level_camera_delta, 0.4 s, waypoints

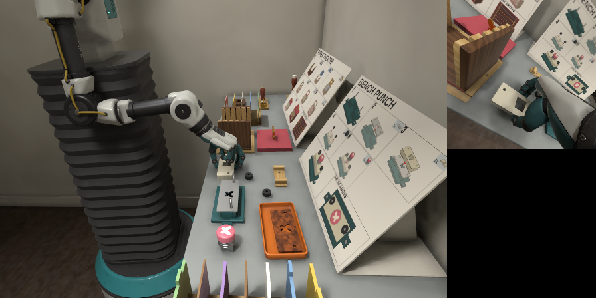R -20 443 730, 0 100 0, 100 0 -7, 44, tips 15 17 124, 24 76 125, 6 76 125, -10 40 61, -21 40 55. Base. Camera 460, -3 47 88, 100 7 0

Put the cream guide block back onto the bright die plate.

R500474500500500500485t501525494i499486497m499487496r500500497l500500498 B500500500
